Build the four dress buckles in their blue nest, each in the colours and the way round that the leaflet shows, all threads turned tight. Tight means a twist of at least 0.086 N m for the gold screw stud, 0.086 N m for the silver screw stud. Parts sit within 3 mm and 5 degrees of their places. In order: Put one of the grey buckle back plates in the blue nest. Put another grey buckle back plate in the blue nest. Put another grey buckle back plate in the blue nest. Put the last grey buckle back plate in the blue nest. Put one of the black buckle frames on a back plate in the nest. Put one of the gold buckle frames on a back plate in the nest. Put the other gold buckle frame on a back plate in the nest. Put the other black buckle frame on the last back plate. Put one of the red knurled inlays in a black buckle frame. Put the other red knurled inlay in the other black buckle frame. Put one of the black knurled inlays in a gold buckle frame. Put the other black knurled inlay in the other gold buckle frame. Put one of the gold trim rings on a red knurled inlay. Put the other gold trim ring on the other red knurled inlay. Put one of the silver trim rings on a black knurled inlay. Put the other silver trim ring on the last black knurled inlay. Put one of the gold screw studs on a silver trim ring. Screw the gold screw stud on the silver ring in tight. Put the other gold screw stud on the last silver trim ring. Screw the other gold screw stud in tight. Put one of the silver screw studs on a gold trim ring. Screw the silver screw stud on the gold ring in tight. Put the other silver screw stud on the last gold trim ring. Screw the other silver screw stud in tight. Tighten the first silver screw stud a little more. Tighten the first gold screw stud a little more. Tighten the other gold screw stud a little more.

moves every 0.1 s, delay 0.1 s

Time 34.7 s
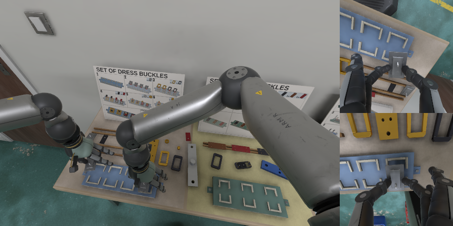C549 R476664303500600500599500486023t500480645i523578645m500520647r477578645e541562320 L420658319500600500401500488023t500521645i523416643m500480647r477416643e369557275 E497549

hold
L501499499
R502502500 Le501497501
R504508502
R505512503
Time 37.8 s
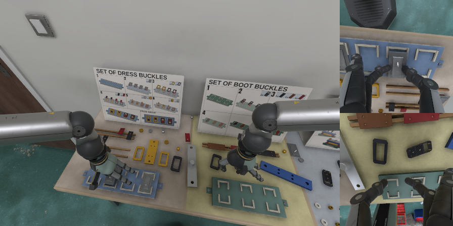C549 R566660313500600500599500485038t500471645i523601630m500527647r477603629e624551294 L440667309500600500401500514023t500521645i523416643m500480647r477416643e378565287 E497549

R563500513e529507456
R563500513e523505462
R562499514501500499500e516501468
R562500515
R561500517
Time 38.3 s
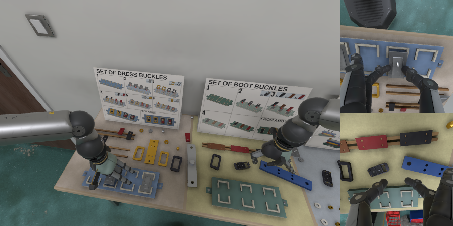C549 R599660321500600500599500484038t500471645i523601630m500527647r477603629e639553271 L440667309500600500401500514023t500521645i523416643m500480647r477416643e378565287 E497549

R559499520
R559499523
R558499527500501499500
R555500528e491496522
R554501529
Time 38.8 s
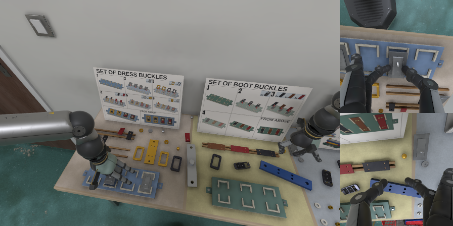C549 R631660334499600500599500483038t500471645i523601630m500527647r477603629e640553268 L440667309500600500401500514023t500521645i523416643m500480647r477416643e377565287 E497549

R550502528
R535509518
R518515509
R507511502
hold
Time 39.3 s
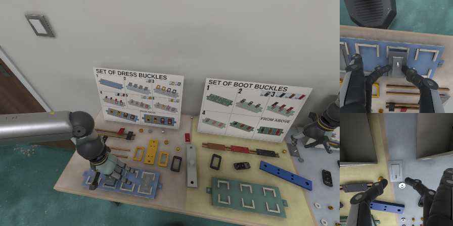C549 R650665344500600499599500483038t500471645i523601630m500527647r477603629e633555281 L440668309500600500401500514023t500521645i523416643m500480647r477416643e377565287 E497549

hold
hold
hold
R499499500
hold
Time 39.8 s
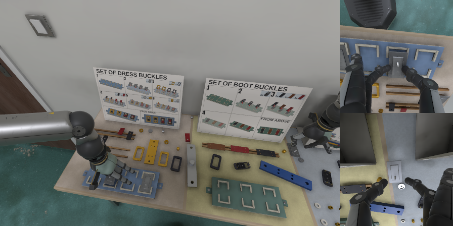C549 R651666345500600500598500483038t500471645i523601630m500527647r477603629e633556281 L440667309500600500401500514023t500521645i523416643m500480647r477416643e377565287 E497549

L498500500
hold
hold
hold
R499511498 L501504497500501500500
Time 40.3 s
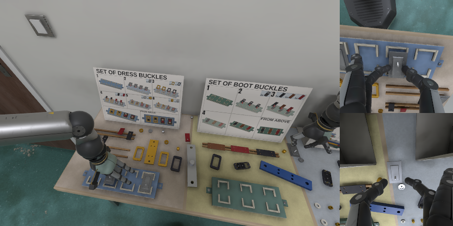C549 R651666345500600500598500483038t500471645i523601630m500527647r477603629e633556282 L440668310500600500401500514023t500521645i523416643m500480647r477416643e377565287 E497549

R500523498 L502509496500502500500
R500523499 L502511497
R499516500 L500508499501501500500
R499507499 L499504499
R499501498
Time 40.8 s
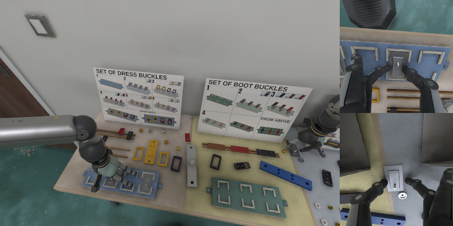C549 R651675345500600500599500483038t500471645i523601630m500527646r477603629e631560284 L441672309500600500401500516023t500521645i523416643m500481646r477416643e378567287 E497549

L499500499
hold
Rt500500501
hold
R500499498
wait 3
Rt500504500m500497500 Lt500491497i500494496m500515495r500494496
Rt500506500m500495500 Lt500497499i500493496m500506498r500493496
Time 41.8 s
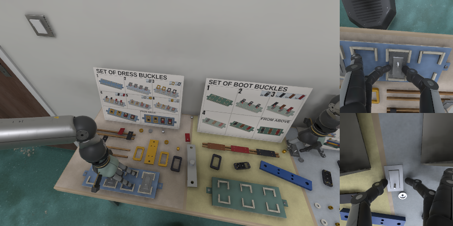C549 R651675345500600500599500483038t500471645i523601630m500527646r477603629e631560284 L441672309500600500401500516023t500521645i523416643m500481647r477416643e378567287 E497549

Lt500505500i500487491m500496500r500487491
Rt500506500m500495500 Lt500507500i500483487m500492500r500483487
Rt500506500m500495500 Lt500508500i500488490m500491500r500488490
Rt500506499 Lt500505500i500493493m500495500r500493493
Rt500506500m500495500 Li500497497r500497497
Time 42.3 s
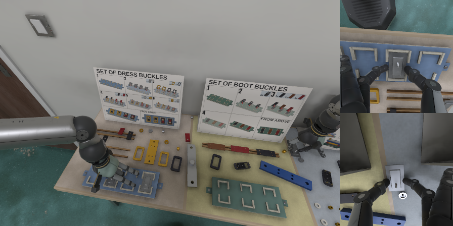C549 R651675345500600500599500483027t500477645i523601630m500522647r477603629e631560285 L441672309500600500401500516036t500527645i523400631m500474647r477400631e379567287 E497549

Rt500506500m500495500
R499501499t500503500m500495500
Rt500503499m500496499
Rt500507497i500499500m500490496r500498502
Rt500511496i500496503m500484494r500495505
Rt500512495i500493505m500482493r500492506
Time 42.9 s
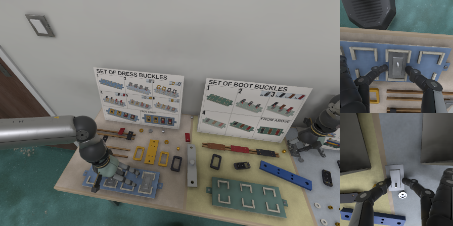C549 R651674345500600500598500483023t500480645i523601631m500520647r477602630e631560285 L441672309500600500401500516038t500529645i523398629m500473647r477398629e379567287 E497549

Rt500512496i500494504r500493506
R500500499i500497502r500494505
R500498499i500499500r500493505
R500491499 L500494499
R499479499 L499483499
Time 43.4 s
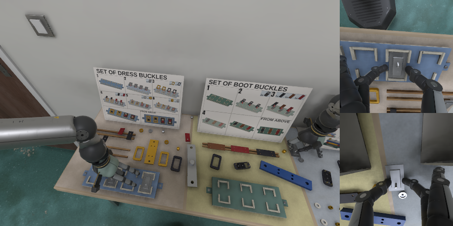C549 R651674345500600500599500483023t500480645i523587641m500520647r477592638e631560285 L441672309500600500401500516038t500529645i523398629m500473647r477398629e379567287 E497549

R491468497500504500500i500503498r500496502 L495475507
R478462494500512500500r500496502 L488472520
R462468490500522500500r500496502 L481477534
R448483488500530500500r500495502 L477487544e501488503
R441495487500534501500 L475496549e507493508
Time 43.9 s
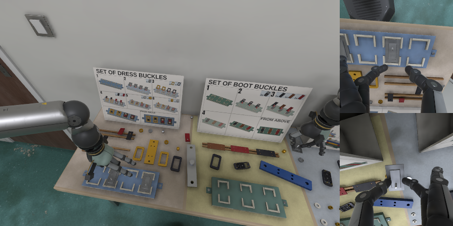C549 R642660343500600500594500466023t500480645i523585642m500520647r477585642e636554277 L436661318500600500401500516038t500529645i523398629m500473647r477398629e376561286 E497549

R439499487500536501500r500495502 L475499551e510495511
R438500486500537501500 L476499549500500500500e513496514
R439500485499536501500 L476498545
R439498485500536501500e493500515 L480497538
R438498486500536501500 L485498528
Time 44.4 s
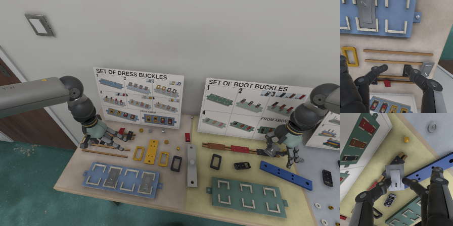C549 R610659335501600500554499416023t500480645i523585642m500520647r477579644e637554275 L424660344500600499401500516038t500529645i523398629m500473647r477398629e381558291 E497549

R439499485500536501500 L491499516
R439499485500536501500
R440498486500536501500 L499499500
R440499486499536501500e475506534
R439499486499537501500e471506536
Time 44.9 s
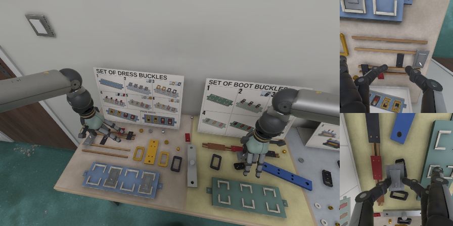C549 R578659328500600500490500401023t500480645i523586642m500520647r477579644e630557286 L419660352500600500401500517038t500529645i523398629m500473647r477398629e384558294 E497549

R440499486500536501500e466508536
R438499485500537501500e462506537
R439499485500537501500e456500538
R440499486499536501500e449497537
R440499486499536501500e445496534
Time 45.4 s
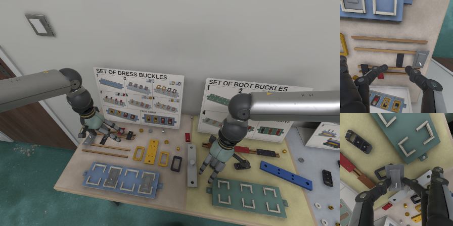C549 R545659320500600500429500429023t500480645i523586642m500520647r477579644e611558306 L420659352500600500401500516038t500529645i523398629m500473647r477398629e384557294 E497549

R439499485500537501500e441498530
R441499485500536500500e440498525
R441499486499536500500e439500520
R443499486499535501500e440498514
R451499487500530501500e447499508
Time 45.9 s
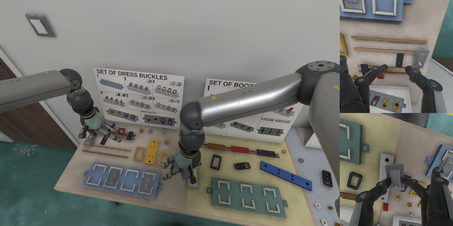C549 R513659313500600500401500488023t500480645i523586642m500520647r477579644e579557321 L420660352500600500401500516038t500529645i523398629m500473647r477398629e385558294 E497549

R464498491500522501500e464500504
R480500494500514501500
R493499497
hold
hold
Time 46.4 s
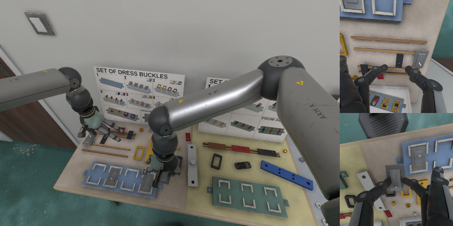C549 R496658309500600500403500523023t500480645i523586642m500520647r477579644e562557323 L420658352500600500401500516038t500529645i523398629m500473647r477398629e385557294 E497549

hold
hold
hold
L501499498
hold
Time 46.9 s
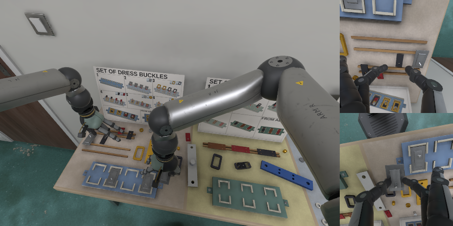C549 R496658309500600500403500523023t500480645i523586642m500520647r477579644e562557323 L420659352500600500401500516038t500529645i523398629m500473647r477398629e385557294 E497549

hold
hold
B501504500
B504515500
L500499499 B507530500
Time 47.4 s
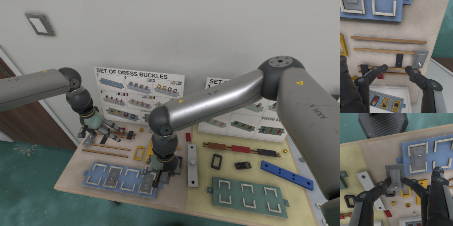C549 R496658309499600500403499523023t500480645i523586642m500520647r477579644e561557323 L419658352499600500401499516038t500529645i523398629m500473647r477398629e384557294 E497549

B509541500
R494500500 L494502500 B510542500
L497500499500499499500 B508535500
B505520500
hold
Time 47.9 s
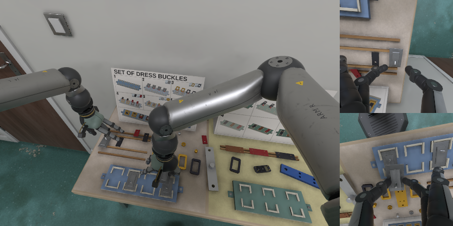C549 R497658308500600500403500523023t500480645i523586642m500520647r477579644e566557322 L421659352501600500401501516038t500529645i523398629m500473647r477398629e389557293 E497549

hold
hold
hold
hold
hold
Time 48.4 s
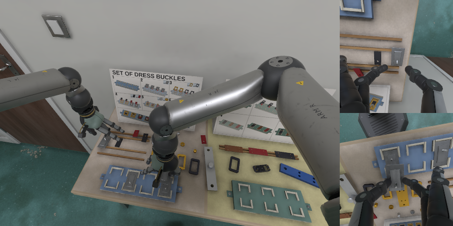C549 R496658309499600500403499523023t500480645i523586642m500520647r477579644e560557323 L419658352500600500401500516038t500529645i523398629m500473647r477398629e383557294 E497549

hold
hold
hold
hold
R489500495500498500500 L500508499
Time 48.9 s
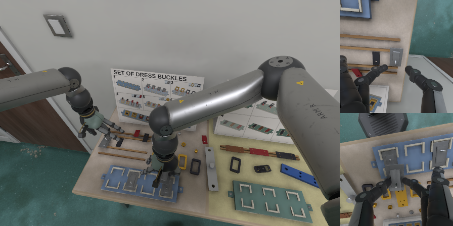C549 R496658309499600500403499523023t500480645i523586642m500520647r477579644e562557323 L420658352500600500401500516038t500529645i523398629m500473647r477398629e384557294 E497549

R476502491500496500500 L500515499500499500500
R465507487500494500500 L501511499
R461512486500494500500 L501503499
R472517490500495500500
R489519495
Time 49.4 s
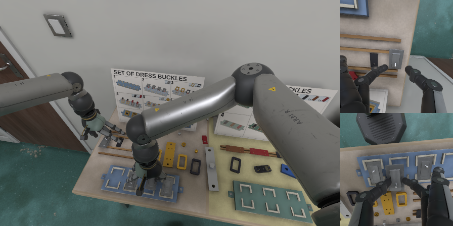C549 R481662303500600500401500515023t500480645i523586642m500520647r477579644e548560322 L420663352500600500401500515038t500529645i523398629m500473647r477398629e386559294 E497549

R499512498
hold
R501499499501500501500
R500499499
hold
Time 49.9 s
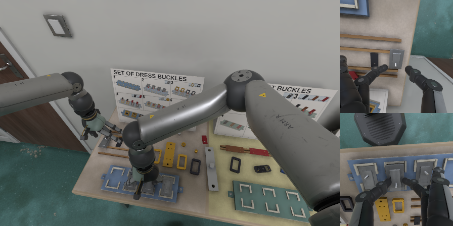C549 R480667303500600500401500514023t500480645i523587642m500520647r477579644e544564321 L420663352500600500401500515038t500529645i523398629m500473647r477398629e385559294 E497549

hold
hold
R502504501500501500500 L503506502495501501500
R502509502500502500500 L505514505491502501500
R502510502e498504499 L506520504489501501500e538509525
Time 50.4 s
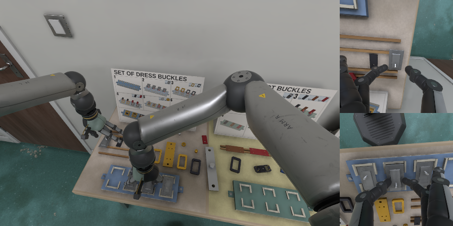C549 R480668304500600500401500515023t500480645i523587642m500520647r477579644e544565321 L421665353500600495401500516038t500529645i523398629m500473647r477398629e388560297 E497549

R501508500 L503520501490501501500e538506524
L502513499494501501500e526506514
R501500499 L501507497
L500504497
hold
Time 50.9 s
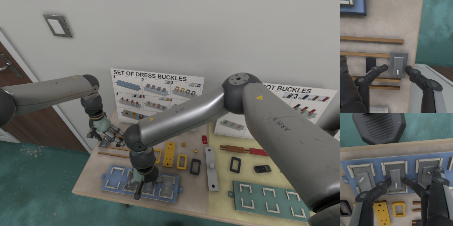C549 R480671304500600500401500515023t500480645i523587642m500520647r477579644e543566320 L421673353499599483401501517038t500529645i523398629m500473647r477398629e401563305 E497549

R501500499 L501499499
hold
Rt500511496i500503498r500499501 Lt500499500m500502500
Rt500507497i500504497m500488495r500505498 Lt500496500m500505500
Rt500498499i500507495m500498498r500514492
Rt500492500i500512491m500506500r500518488 Lt500496500m500505500
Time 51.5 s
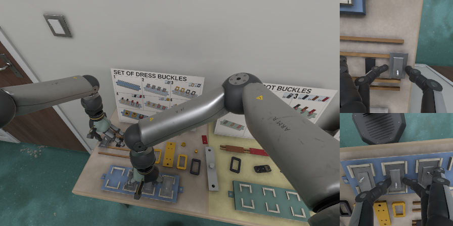C549 R480671304500600500401500515023t500480645i523587641m500520647r477580644e543566320 L421673353498599483401501517036t500528645i523398629m500475646r477398629e401564305 E497549

Rt500491500i500512491m500507500r500516489 Lt500496500m500505500
Rt500491501m500507501r500510492 Lt500496500m500505500
Rt500493500r500506496 Lt500496500m500505500
Rt500498500i500504497m500501500r500504497 Lt500496500m500505500
Ri500504496 Lt500499500m500501500
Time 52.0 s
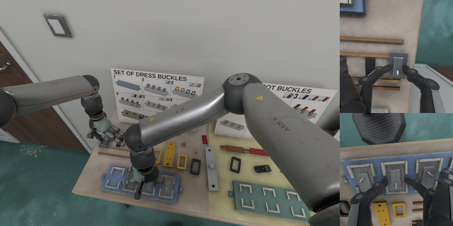C549 R480671304500600500401500515038t500471645i523598634m500527647r477600631e543566320 L421673353498599483401501517023t500523645i523398629m500482647r477398629e401564305 E497549

Rt500501500i500504496 Lt500496499i500502502m500507497r500502502
Rr500502498 Lt500492497i500505505m500513494r500505505
Rt500501500 Lt500490496i500506505m500517493r500506505
Li500506505r500506505
Li500506505r500506505
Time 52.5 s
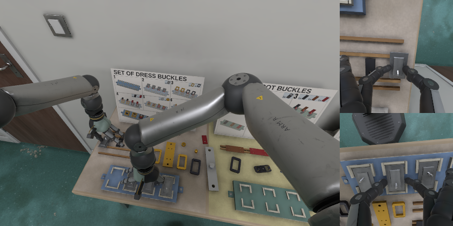C549 R480671304500600500401500515038t500471645i523602629m500527647r477600631e543566320 L421673353498599483401501517023t500523645i523401633m500482647r477401633e401564305 E497549

Li500507505r500507505
Rr500503497 L501497499i500507505r500507505
R501497499 L501493499
R502487499 L501483499i500506503r500506503
R506476501 L502473496
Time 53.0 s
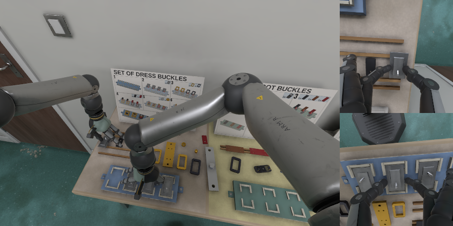C549 R480670304500600500401500515038t500471645i523602629m500527647r477600631e543566320 L422672353498599483402501517023t500523645i523410639m500482647r477410639e401563304 E497549

R521473507500501500500 L509467482500499500500i500504502r500504502e485476493
R538477512500502500500 L518470466501499500500i500506503r500506503e478471489
R550485517e527490502 L524481454504499500500e471481481
R555495519500502500500e554490500 L527493446508499499500e467495476
R557499520e561493496 L527500443510499498500i500504502r500504502e469502476
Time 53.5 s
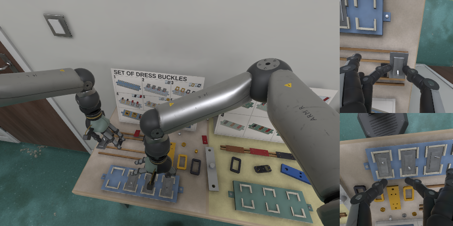C549 R493659309500600501401500517038t500471645i523602629m500527647r477600631e558557323 L428659341498599487401500516023t500523645i523419644m500482647r477419644e390552298 E497549

R557499520500502501500 L528501443510500498500
R556501520500502500500 L528504444506500499500
R552502519500502499500 L527507449502499500500
R540508514500502499500 L519515464
R523513508 L509520483
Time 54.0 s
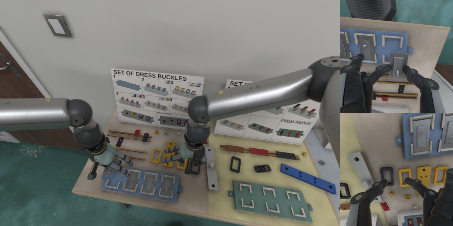C549 R523659321499600500402499521038t500471645i523602629m500527647r477600631e589554318 L442660312500600501401500514023t500523645i523422645m500482647r477422645e380555290 E497549

R509510503 L502515493
R502503500
Re498497501
hold
L501499499
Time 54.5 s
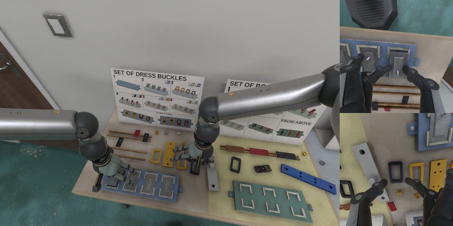C549 R529663323500600500402500522038t500471645i523602629m500527647r477600631e594556316 L444666307500600500401500514023t500523645i523422645m500482647r477422645e382559291 E497549

hold
hold
R499500499
R498500499
hold
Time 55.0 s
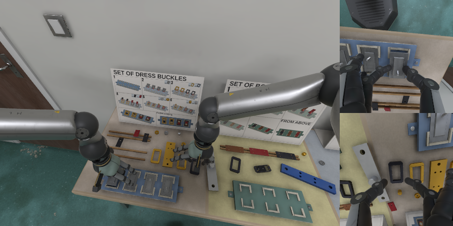C549 R529664323500600500402500522038t500471645i523602629m500527647r477600631e593555316 L444666308500600500401500514023t500523645i523422645m500482647r477422645e381559291 E497549

hold
R500499499
hold
R500504499 L500502499
R501515500 L501507499500501500500
R501522500 L501511499
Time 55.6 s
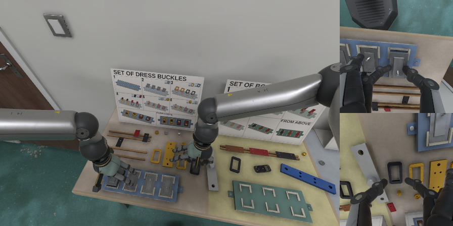C549 R528665323500600500402500522038t500471645i523602629m500527647r477600631e592556317 L444667308500600500401500515023t500523645i523422645m500482647r477422645e381559291 E497549

R501519500 L501510499
R501513499 L500506499
hold
L500500498
hold
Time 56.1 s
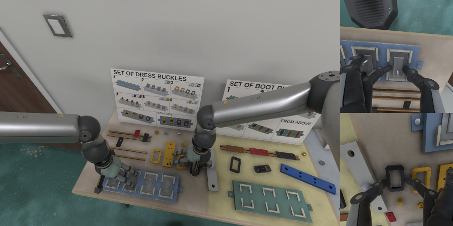C549 R529673323500600500402500522038t500471645i523602629m500527647r477600631e591562316 L444671308500600500401500515023t500523645i523422645m500482647r477422645e382562291 E497549

hold
Rt500503500m500497500r500502498 Lt500490497i500499499m500515494r500498499
Rt500505500m500495500 Lt500496498i500491495m500506497r500495498
Rt500505500 Lt500503500i500481489m500496500r500486492
Rt500505500m500495500r500503497 Lt500506500i500485491m500491500r500478486
Rt500499500m500495500 Lt500507501i500487491m500490501
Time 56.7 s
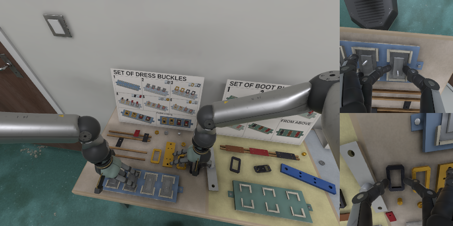C549 R529673323500600500402500522031t500475645i523602629m500523647r477599632e591562316 L444671307500600500401500515025t500523644i523409638m500481646r477413641e382562291 E497549

Rt500499500m500495500 Lt500505500i500491493m500493500
Rm500495500 Lt500502500i500493494m500497500r500496496
Rm500495500 Lr500496496
Rt500501500m500499500
Rt500505499i500499501m500494498r500503498
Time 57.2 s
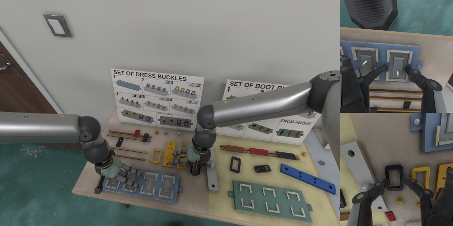C549 R528672323500600500402500522026t500474645i523602629m500518647r477599632e591561317 L444671307500600500401500515038t500529645i523401632m500473647r477401632e382562292 E497549

Rt500509497i500496504m500488495r500499500 Li500497498
Rt500511496i500494505m500484493r500496503
Rt500510497i500494505m500485494r500494505 Li500496496
Ri500494505r500494505 Li500498498
R501499499i500494505r500493505
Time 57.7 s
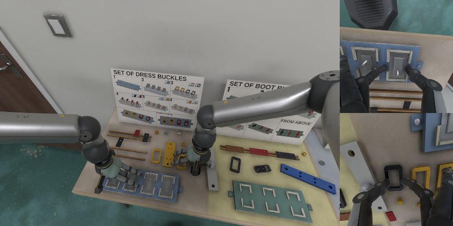C549 R529672323500600500402500522023t500476644i523597634m500517646r477596635e591562317 L444671307500600500401500515038t500529645i523398630m500473647r477401632e382562292 E497549

R501498499i500493505r500494504
R500491499r500494504 L500493499500501500500e501495501
R499479499r500494504 L500481499e498487500
R492471496i500496502 L498472501500509500500e495480498
R476469490500499500500i500495503 L494472504500525500500
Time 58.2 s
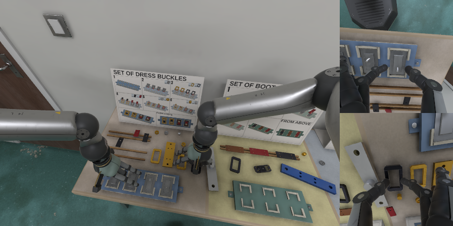C549 R528667323500600500402500522023t500476644i523589640m500517646r477587641e592559316 L444666307500600500402500518038t500529645i523398629m500473647r477401632e382559291 E497549

R459475483500498500500 L491479507500537500500
R447488479500497500500i500495503e450497515 L487490509500543500500
R443497477500497500500 L487497510500544501500e498492498
R442500477499497500500 L487498509500545501500e498490498
R443500477 L489497510500545500500e497491497
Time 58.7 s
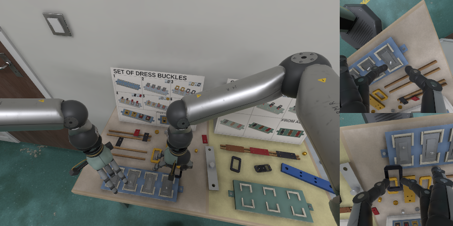C549 R504658313500600500402500517023t500476644i523582644m500517646r477585643e573555322 L439658312500600500438500579038t500529645i523398629m500473647r477401632e379552288 E497549

R445502476500498500500 L489499508500545501500e497495497
R452503480 L489498509501545501500e500494499
R468508486500498501500 L489498509500544501500e499492499
R484509492 L491498508500539500500
R495505497 L494498506500530500500
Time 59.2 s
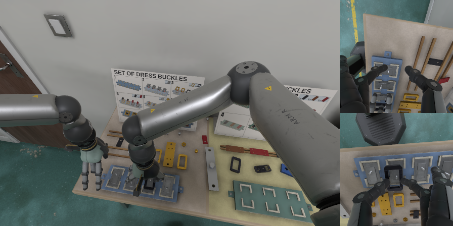C549 R480662304500600500401500514023t500476644i523582644m500517646r477585643e545559322 L432658318500600500516500599038t500529645i523398629m500473647r477401632e378548287 E497549

R500501499 L497498503500519500500
L499499500500508501500
L500499499
hold
R501499499
hold
